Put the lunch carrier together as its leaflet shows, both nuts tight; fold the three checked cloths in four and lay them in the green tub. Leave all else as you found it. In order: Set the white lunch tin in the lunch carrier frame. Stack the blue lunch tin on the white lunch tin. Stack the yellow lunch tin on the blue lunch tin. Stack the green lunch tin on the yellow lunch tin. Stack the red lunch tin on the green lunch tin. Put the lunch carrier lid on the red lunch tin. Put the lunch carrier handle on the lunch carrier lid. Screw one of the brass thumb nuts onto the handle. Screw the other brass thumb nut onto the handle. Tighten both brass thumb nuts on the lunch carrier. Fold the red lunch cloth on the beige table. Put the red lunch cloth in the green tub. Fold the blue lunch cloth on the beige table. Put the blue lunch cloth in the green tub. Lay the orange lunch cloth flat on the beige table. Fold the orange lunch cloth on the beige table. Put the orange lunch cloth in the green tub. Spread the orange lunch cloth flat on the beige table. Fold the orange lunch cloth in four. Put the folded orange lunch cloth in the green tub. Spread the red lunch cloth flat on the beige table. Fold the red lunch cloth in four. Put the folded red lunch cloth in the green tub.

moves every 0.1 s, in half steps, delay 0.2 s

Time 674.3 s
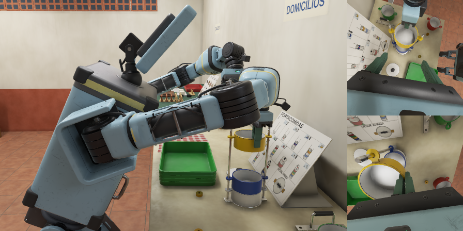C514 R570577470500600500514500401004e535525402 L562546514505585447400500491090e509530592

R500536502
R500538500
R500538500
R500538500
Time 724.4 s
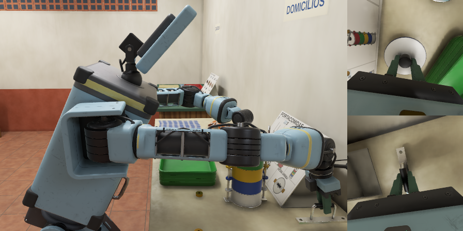C514 R620616441524597501506500400015e540549404 L572621535500600500400500491030e516552587

R476450498 L491432491
R468448495 L489428489
R464446495 L489424487
R462444495 L487422485
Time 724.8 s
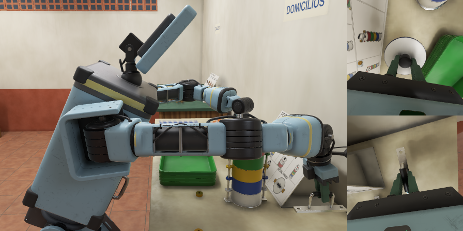C514 R616605440524597501506500400015e538541397 L570606534500600500400500491030e515545587

R462446495e484460469 L487426485e496458496
R460446497e484458471 L487426487
R462446497 L487426487
R462448495 L487424487
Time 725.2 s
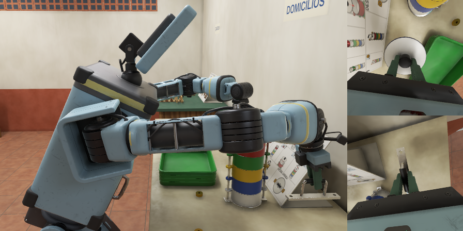C514 R608595439525597502506500400015e535535391 L568592531500600500400500491030e515539587

R462448495 L487426487
R462444495 L489430483
R460444495 L492440477
R460446495e479468480 L494456469
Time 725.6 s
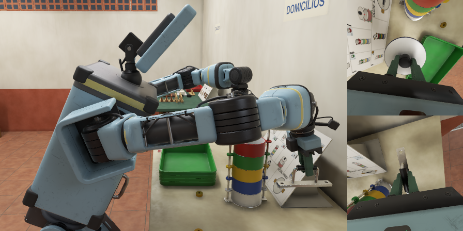C514 R600584439524597502506500400015e531528385 L565575528500600500400500491030e514531585

R462448497e479466484 L497470460e511478469
R464446495498498500500 L502482454e515482461
R464446495 L504490448e515488461
R462446495 L504496444e517494457
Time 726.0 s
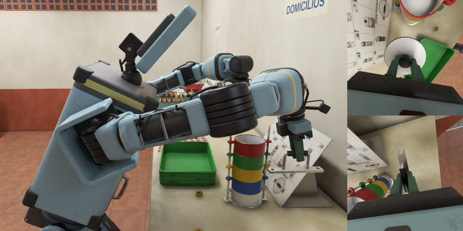C514 R590570438524597502506500400015e526520379 L564565520500600500400500491030e516525577

R460444497 L504494444e515494457
R460446495 L502496446e516494455
R462448495 L504496446e514492453
R468452497 L504496446
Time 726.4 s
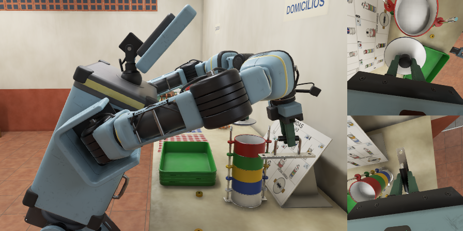C514 R583560437525597501507500400015e522516377 L565564510499600500400499491030e519524570

R472460498 L504498450
R480470498 L504500452
R488482499 L504504454
R494492500 L503506458
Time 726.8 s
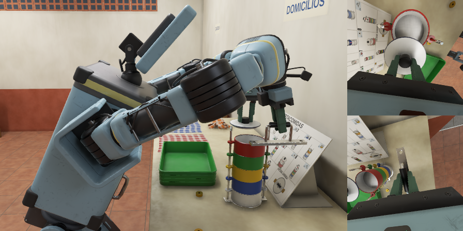C514 R576550436525597501507500400015e518512374 L566563499500600500400500491030e522522560

L503506462
L503508466
L502510470
L502512478
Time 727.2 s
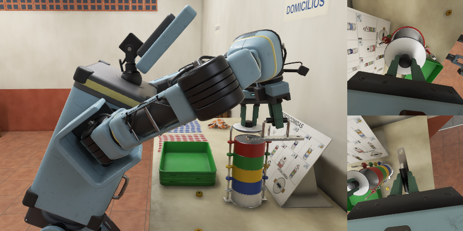C514 R574547436524597501507500400015e518511374 L567564489500600500400500491030e524523552

L501514488
L500514494
L498512498e498498504
L498508500
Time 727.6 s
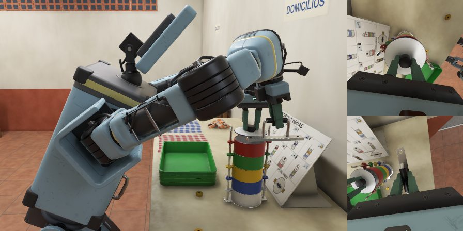C514 R574547436524597501507500400015e518511374 L567567484500600500400500491030e525525547

L500504500
hold
hold
hold
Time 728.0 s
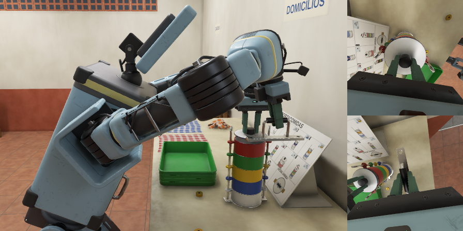C514 R574547436524597501507500400015e518511374 L567569484500600500400500491030e525525548

hold
L500502500
L500506500
L498508500
L498508502
L500510502
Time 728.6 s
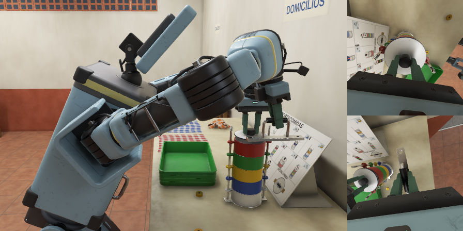C514 R574547436524597501507500400015e518511374 L567570484500600500400500491030e525525548

L500510500
L500508498
L500506500
L500506500
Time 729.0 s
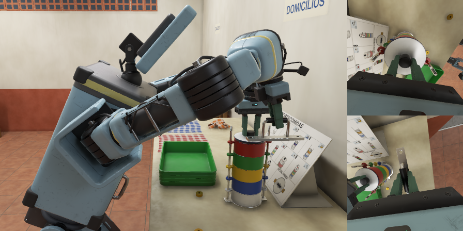C514 R574547436524597501507500400015e518511374 L567572484500600500400500491030e526526548

L500504500
L500504500
L500506500
L500508500
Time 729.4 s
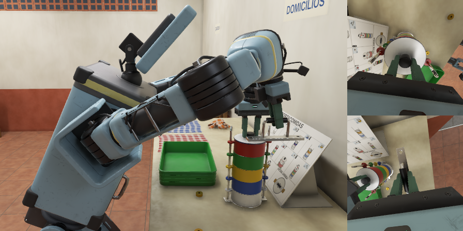C514 R574547436525597501507500400015e518511374 L567573484500600500400500491030e526527548

hold
L500510500
hold
hold
L500506500500502500520
L500504500
L500502500
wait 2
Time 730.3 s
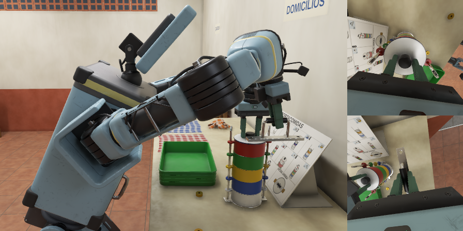C514 R574548436524597501507500400015e518511374 L567574484500600500400500492050e526527548

hold
L500496500
L500490500
L500482500
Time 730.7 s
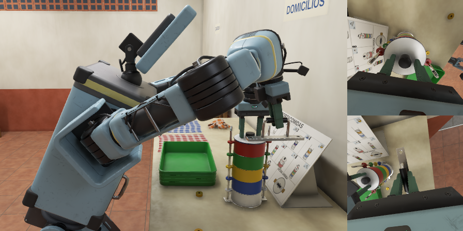C514 R574547436525597501507500400015e518511374 L567573484500600500400500492050e526527548

L500474500
L500468502
L498464506
L497464514
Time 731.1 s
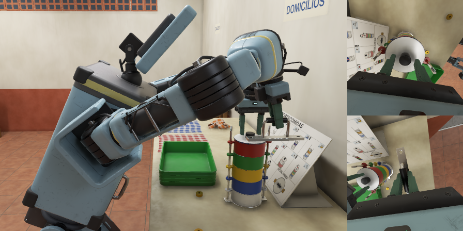C514 R574547436524597501507500400015e518511374 L567569484500600500400500492050e525525548

L498468524
L497474534e490482527
L497478542
L496480546498500500500
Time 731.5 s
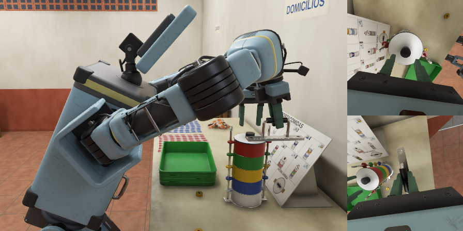C514 R574547436524597501507500400015e518511374 L567561488500600500400500492050e523521551

L496482546494500500540
L497480544488500499540
L495480542484500499540
R500498500 L493482540478500498535
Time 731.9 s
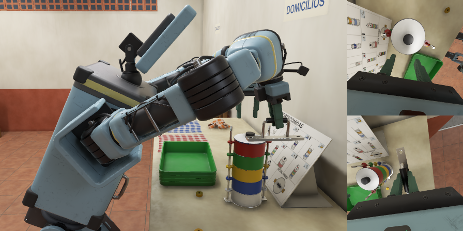C514 R574547436524597501507500400015e518511374 L566557497500600498400500492050e522520558

L493482538472500498500
L493482538468500499500e474516572
L493482538468500499500e473518568
L491480535468500497500
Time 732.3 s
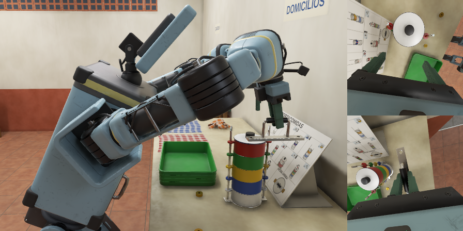C514 R574547436524597501507500400015e518511374 L565553506502598479400500492099e517524577

L491480533470500498500
L493482532474500498500
L496486528478500498500
L497490518484500501500
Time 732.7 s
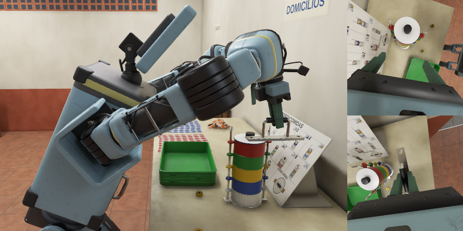C514 R574547436525597501507500400015e518511374 L563548514504590457400500492099e510530590

L499494510490500501500
L500496504
hold
hold
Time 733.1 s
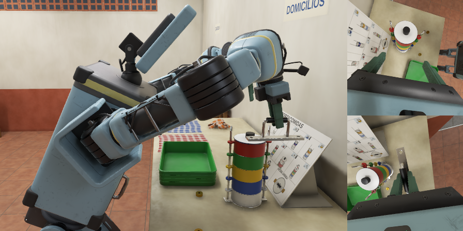C514 R574547436524597501507500400015e518511374 L562546517504585447400500492099e508532593

R500500506
R499500514
R496498528
R495498540
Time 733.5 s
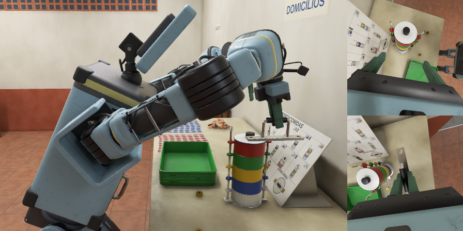C514 R574547437524597501507500400015e518511375 L562546517504585447400500492099e508532593

R494498552
R493498558e513484541
R493498560e512484545
R493498562e512486547
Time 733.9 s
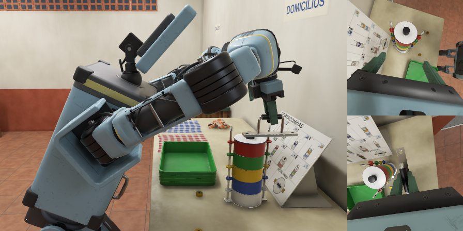C514 R573547446524597501507500400015e520509380 L562546517504585447400500492099e508532593

R493500562
R493498562
R493500562
R493498564
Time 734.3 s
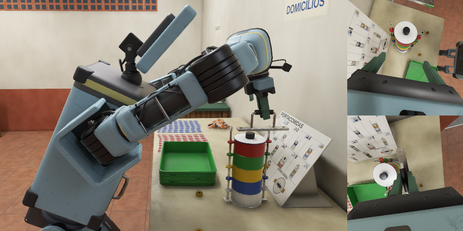C514 R571547461524597501507499400015e524506393 L562546517504585448400500492099e508532593

R493500560e506492551
R494500556e504492548
R494502546e505496541
R495504538e503498532
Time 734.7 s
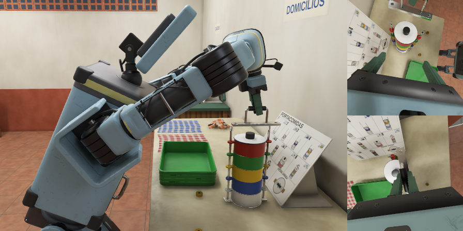C514 R570547473524597501507499400015e525505402 L562546518504585448400499492099e508532593

R498508528
R498508522
R499506516
R497506512
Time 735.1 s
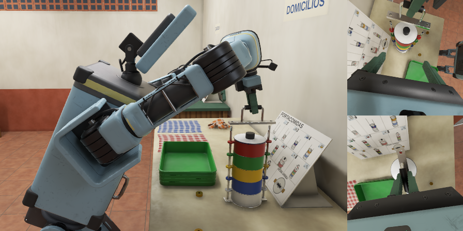C514 R569548481525597501507499400015e526505410 L562546518504585447400500492099e508532593

R497504508
R500502506
hold
hold
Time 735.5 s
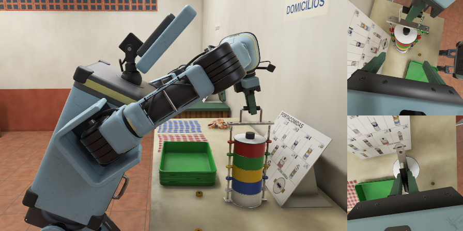C514 R569549483525597501507500400015e527505411 L562546517504585447400500492099e508532593

hold
R500502500
R500504500
R502506500
R502508500
hold
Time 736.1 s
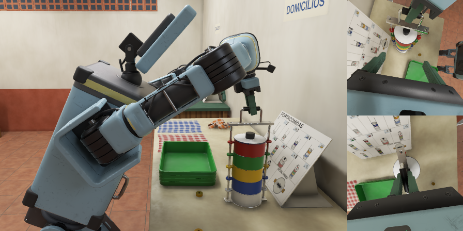C514 R569550483525597501507500400015e527506412 L562546517504585447400500492099e508532593

R500504500
hold
hold
hold
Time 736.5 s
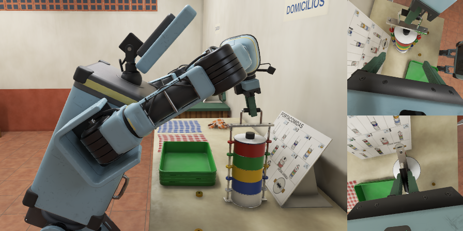C514 R569552483525597501507500400015e527506412 L562546517504585447400500492099e508532593

R500500500
hold
R500502500
R500504500
R500506500
R500508500
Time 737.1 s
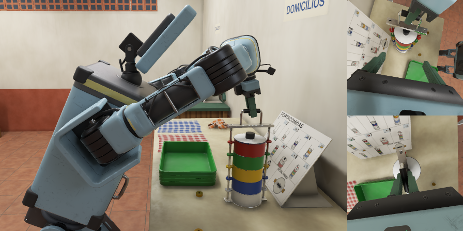C514 R569552483525597501507500400015e528506412 L562546517504585447400500492099e508532593

R500506500
R500504500
R500502500
R500502500
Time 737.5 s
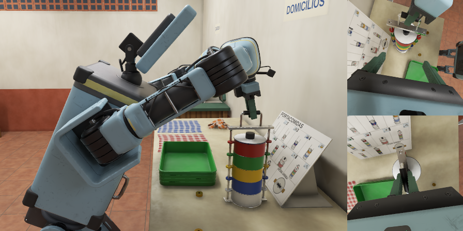C514 R570554483525597501507500400015e528507412 L562546517504585447400500492099e508532593

hold
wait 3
R498500500
R498502500
R500504500
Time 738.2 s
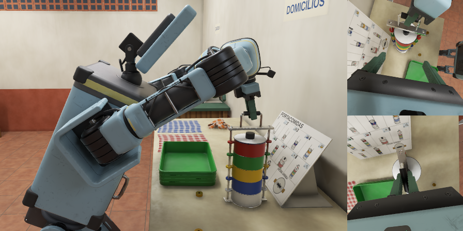C514 R570554483525597501507500400015e528507411 L562546517504585447400500492099e508532593

R500506500
R500508500
R500506500
R500506500
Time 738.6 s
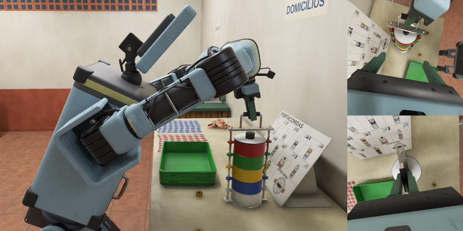C514 R569555483525597501507500400015e528508411 L562546517504585447400500492099e508532593

R500508500500500502500
R500510500
hold
R502510498
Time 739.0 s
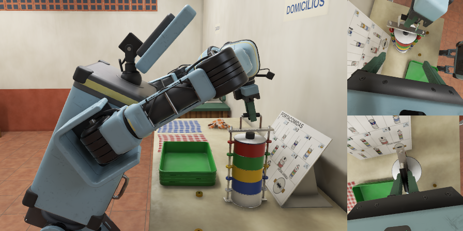C514 R569556483526597501507500400015e528508411 L562546517504585447400500492099e508532593

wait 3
R502508498
R502506498
R500504498
R500502498
hold
R500500498
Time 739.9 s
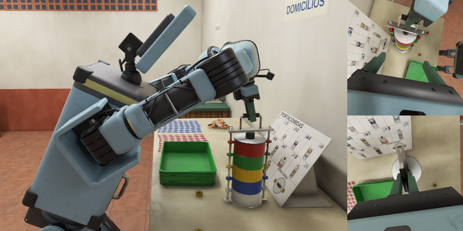C514 R569556483525597502507500400015e529508411 L562546518504585447400500492099e508532593

hold
hold
hold
hold
